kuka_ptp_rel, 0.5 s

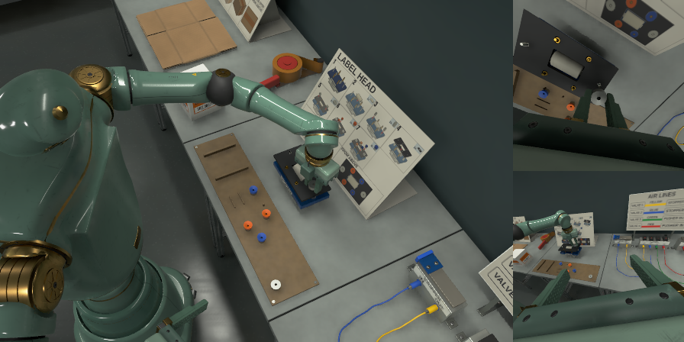R joints 13 69 33 125 -96 83 -37, 416 -321 1262, 64 65 -41, 73 -68 5, 110. L joints 86 18 -78 57 -140 112 46, 606 159 983, 0 0 -100, 70 -71 0, 25. Torso joints 356. Base. Camera 473 -530 2000, -2 58 -81, 100 3 0

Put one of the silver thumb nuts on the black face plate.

L: PTP_REL {A1 -1.15, A2 -0.71, A3 0.10, A4 -2.80, A5 0.13, A6 -2.04, A7 -1.02}
L: GRIP(15.5)
